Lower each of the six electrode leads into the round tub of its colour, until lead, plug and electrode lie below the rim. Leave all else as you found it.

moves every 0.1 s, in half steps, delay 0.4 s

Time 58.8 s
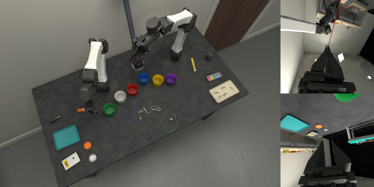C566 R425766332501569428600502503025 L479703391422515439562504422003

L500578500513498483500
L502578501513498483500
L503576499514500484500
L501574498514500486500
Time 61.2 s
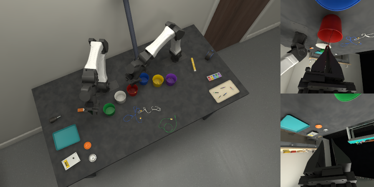C566 R425766332501569428600502503025 L477782390448576461565505424003

L499524497
L501544496
L501554498
L499548497500502500523
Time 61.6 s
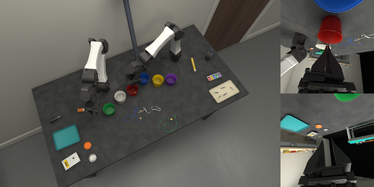C566 R425766332501569428600502503025 L477782390448576461565505424003

L498530499
hold
L500504500500500500500
hold
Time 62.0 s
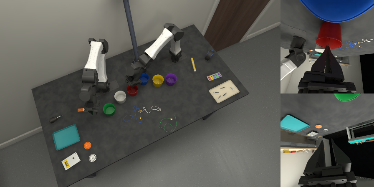C566 R425766332501569428600502503025 L477789390448576460565505424003

hold
hold
hold
hold
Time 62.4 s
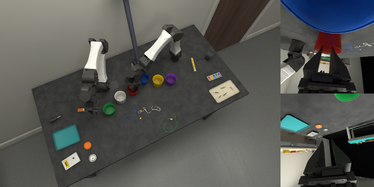C566 R425766332501569428600502503025 L477793389448576461565505424026

hold
hold
hold
hold
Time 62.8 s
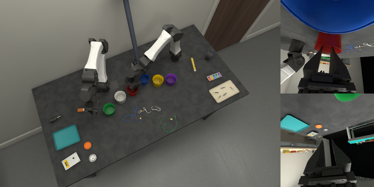C566 R425766332501569428600502503025 L477793390448576461565505424026

hold
L498482499500502500500
L497460497500506500500
L496434488497514501500
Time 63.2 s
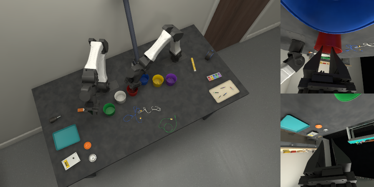C566 R425766332501569428600502503025 L477793390448576461565505424026

L498422476497524503500
L503440450496532505500
L508470426495538507500
L510504408494542504500
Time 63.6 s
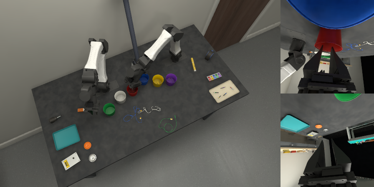C566 R425766332501569428600502503025 L477790389448576461564505423026

L512524398494542504500
L513536396494542504500
L514540399496542505500
L515542401496540505500
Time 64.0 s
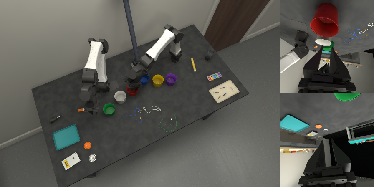C566 R425766332501569428600502503025 L477779381439573470548504412026

L515538407496538505500
L512532428497530503500
L510524450500520500500
L506518477503512499500
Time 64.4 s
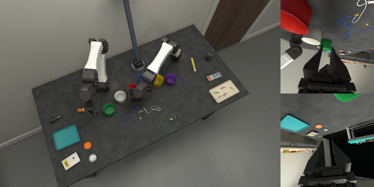C566 R425766332501569428600502503025 L478784361430570485522501402026

hold
hold
hold
L500498500
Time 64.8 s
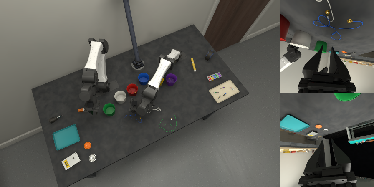C566 R425766332501569428600502503025 L480789346426567497502497400026

L496502499500500500500
L486514497498500499500
L477530494495500496500
L475544493496500494500
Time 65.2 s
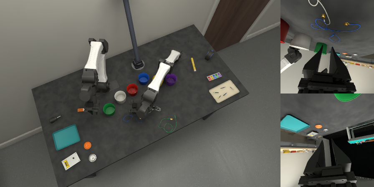C566 R425766332501569428600502503025 L480791345427568499500499400026

L477552492496500494500
L486548493
L493538495
L498524499
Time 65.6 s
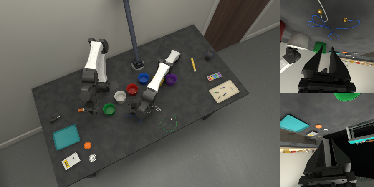C566 R425766332501569428600502503025 L478793345427568498500497400026

hold
L498502499500500500474
L499498497
hold
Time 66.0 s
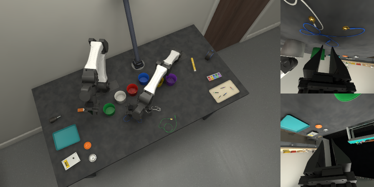C566 R425766332501569428600502503025 L475801343429570497500495400026

hold
hold
hold
L499502502500500500526
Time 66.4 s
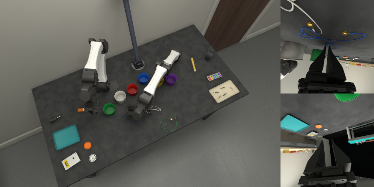C566 R425766332501569428600502503025 L475803343429570497500495400000

hold
L502502501
hold
L499498502500500500500
L502502505503500499500
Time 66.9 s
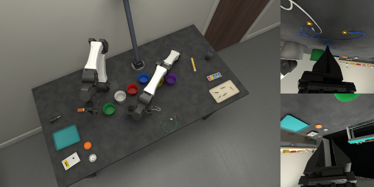C566 R425766332501569428600502503025 L475802343429570497500495400008

L505508508503500497500
L504512508503500497500
L503514503
hold
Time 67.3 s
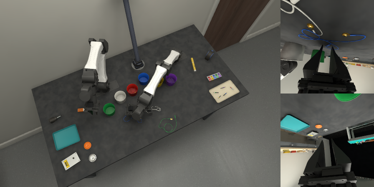C566 R425766332501569428600502503025 L475803344429570497500496400026

L503510499501500498474
hold
hold
hold
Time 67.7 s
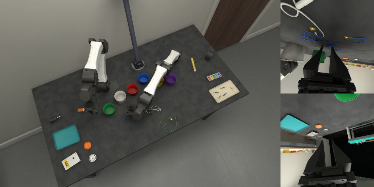C566 R425766332501569428600502503025 L475804345429571499499497400026

hold
hold
L504492501500496500500
L504474501501492503500
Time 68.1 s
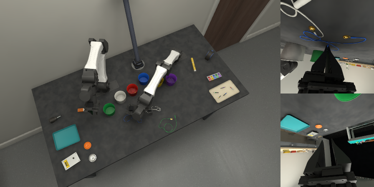C566 R425766332501569428600502503025 L475804344429570499499497400003

L504440500502488505500
L503412497499484508500
L507388498498478510500
L513378499500472511500
L518376496500468513500
L521380495500468513500
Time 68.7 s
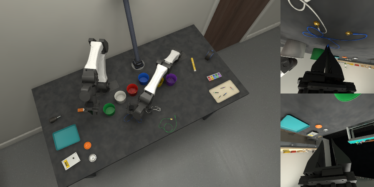C566 R425766332501569428600502503025 L476799345428569496503498400003

L524380494497468514500
L526380493494468515500
L526378493494468517500
L524376494493468519500
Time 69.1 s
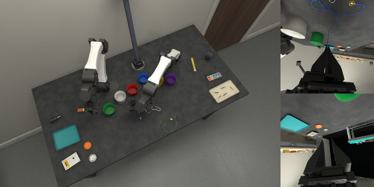C566 R425766332501569428600502503025 L478778344425564484520499402003

L523380496490468522500
L526380499487468523500
L528380500485470524500
L527382497482472525500
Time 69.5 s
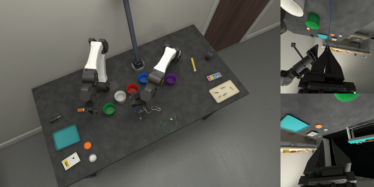C566 R425766332501569428600502503025 L483755343424557467540500408003

L525380494480476527500
L525380494478480526500
L524380498477486528500
L521378501474492529500
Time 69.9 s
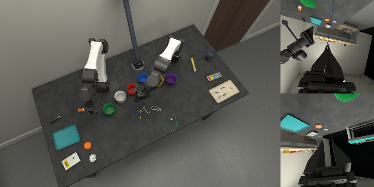C566 R425766332501569428600502503025 L488734343426543448557500418003

L519378501473498528500
L516378502470500529500
L511378504470500529500
L507376509470502529500
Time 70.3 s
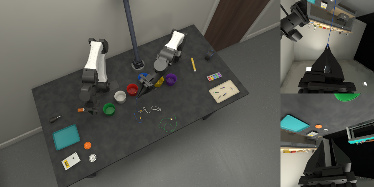C566 R425766332501569428600502503025 L492712342428523434568501427003

L504378523471502528500
L504382540473504526500
L507396556479504522500
L508406571483504517500
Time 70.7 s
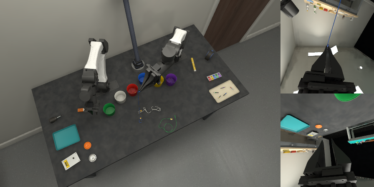C566 R425766332501569428600502503025 L495689342428497431569500428003

L509416586486504514500
L512428594490506511500
L512442600495506507500
L513456605499506502500
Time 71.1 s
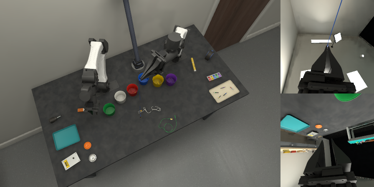C566 R425766332501569428600502503025 L496668348429474435568500426003

L511470609503506499500
L509484610503506497500
L507494609504504495500
L508500605504504495500
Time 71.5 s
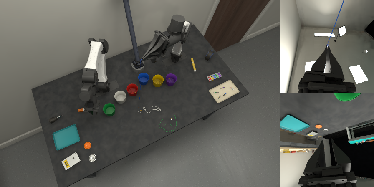C566 R425766332501569428600502503025 L498655365429465439565499424003

L510502602506504496500
L511502598506506496500
L510500589
L508502577503504497500
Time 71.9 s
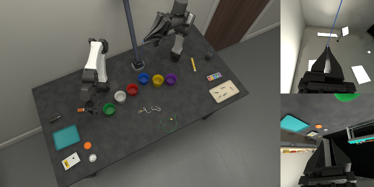C566 R425766332501569428600502503025 L500650385426467441562500422003

L508500565503504497500
L506500553
L505500534
hold
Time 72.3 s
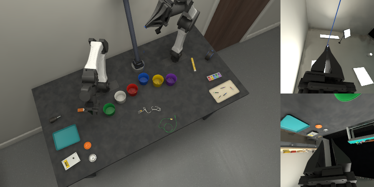C566 R425766332501569428600502503025 L502650403424470443560501420003

hold
hold
hold
hold
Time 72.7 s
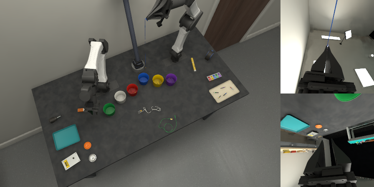C566 R425766332501569428600502503025 L503650413422472444558502419003

hold
hold
hold
hold
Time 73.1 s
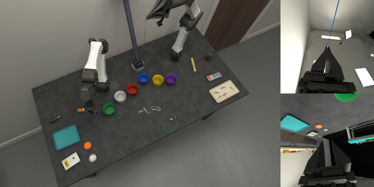C566 R425766332501569428600502503025 L503650414422472444558502419003

hold
L500504500
L500512500501500498500
L498520499503500497500
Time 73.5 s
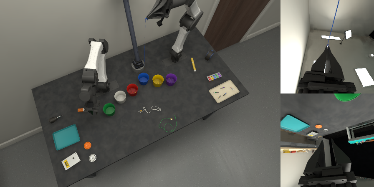C566 R425766332501569428600502503025 L503650414422472444558502419003

L496538500505500491500
L496554499508500490500
L496568499509500486500
L496574499511500487500
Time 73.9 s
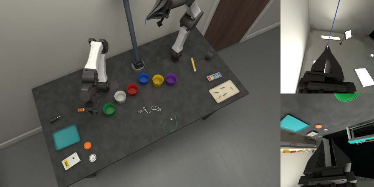C566 R425766332501569428600502503025 L503651414422472444558502419003

L496578499512500485500
L496578499510500484500
L496580499510500484500
L497582497512500485500
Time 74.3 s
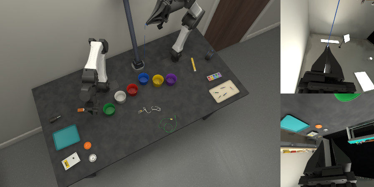C566 R425766332501569428600502503025 L503660414421480443558502419003

L497582497512498485500
L498582499510500484500
L498582499510500484500
L496582500510500484500
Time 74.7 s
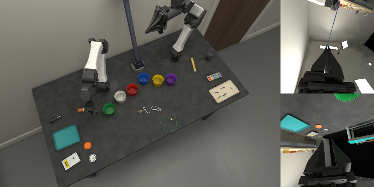C566 R425766332501569428600502503025 L502675414419492442558503419003

L497582497510500484500
L497582497509500486500
L498582499511500487500
L498582499510500484500
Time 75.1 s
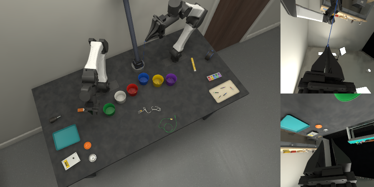C566 R425766332501569428600502503025 L501691414419505442559503419003

L496582499510500484500
L497582497510500484500
L497580497509500486500
L496580499509500486500
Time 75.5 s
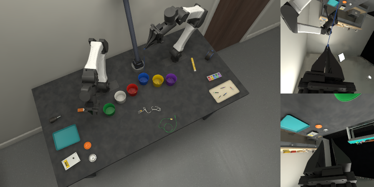C566 R425766332501569428600502503025 L501707413420517442559504419003

L499582497509500486500
L499582497510500484500
L499582497510500484500
L497582497509498486500
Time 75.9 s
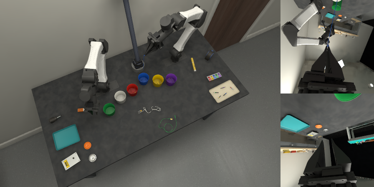C566 R425766332501569428600502503025 L500722413422529444559504419003

L496584499509500486500
L496584499511500487500
L496584499511500487500
L494582500509500486500
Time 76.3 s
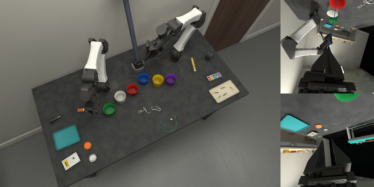C566 R425766332501569428600502503025 L500737413425540447560504420003

L496582499509500486500
L497580497509500488500
L497580497509500488500
L496578499509500488500
